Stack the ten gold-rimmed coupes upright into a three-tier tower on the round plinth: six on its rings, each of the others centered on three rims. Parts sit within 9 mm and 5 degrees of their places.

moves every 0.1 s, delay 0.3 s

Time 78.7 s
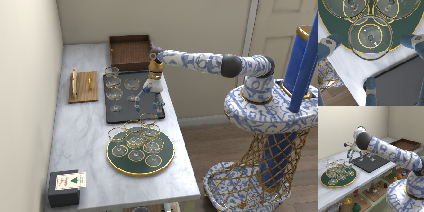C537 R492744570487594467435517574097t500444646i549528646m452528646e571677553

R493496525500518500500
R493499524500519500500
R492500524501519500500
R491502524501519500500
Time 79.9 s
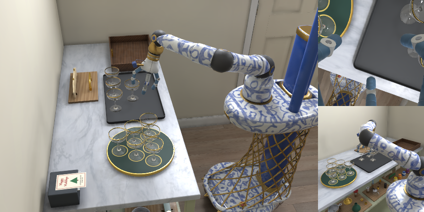C537 R483737603470594483500518598097t500444646i549528646m452528646e564678561

R492505522501518500500e492511504
R493504524500519500500e492509506
R493505525500519500500e491509507
R492506526501518500500e490511508
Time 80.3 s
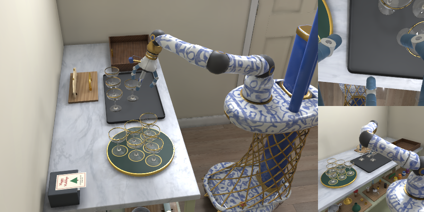C537 R479739612467594492527517595097t500444646i549528646m452528646e560681563

R491506527501517500500
R491507532500512500500
R491507533500507501500
R493506527
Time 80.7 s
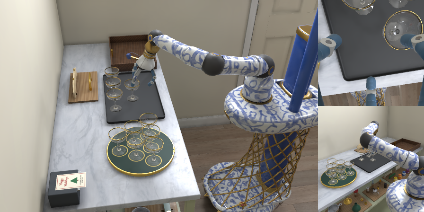C537 R476741623466594501551517584097t500444646i549528646m452528646e556685566

R496503516e493505511
R499501508
hold
R500500500
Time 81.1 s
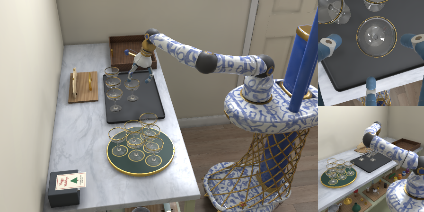C537 R472744636467594506561517577097t500444646i549528646m452528646e551687575

hold
hold
hold
R500503500
R499507500
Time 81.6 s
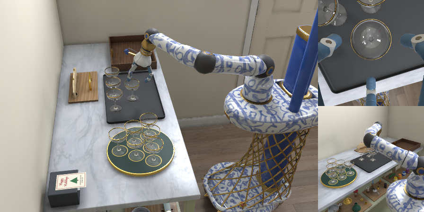C537 R472745638466594506561517577097t500444646i549528646m452528646e550688576

R498514501
R496520501
R495523502
R494523501e496513502
R495516501e496512502
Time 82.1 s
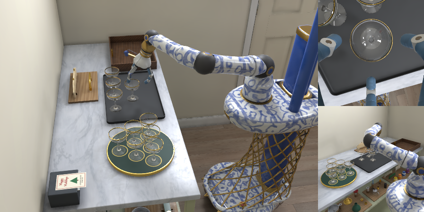C537 R472748638466594506561517577097t500444646i549528646m452528646e550690576

R497510500
R499504500
hold
R500500500
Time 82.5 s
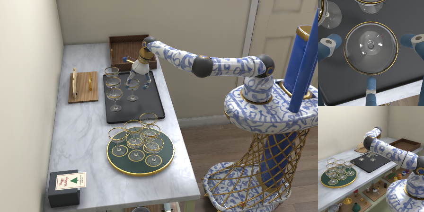C537 R469757638467594506561517577097t500444646i549528646m452528646e548695577

hold
Rt500504500i497499500m503498500
Rt500509500i492496500m508495500
Rt500512500i489494500m511494500
Rt500511500i489494500m511494500
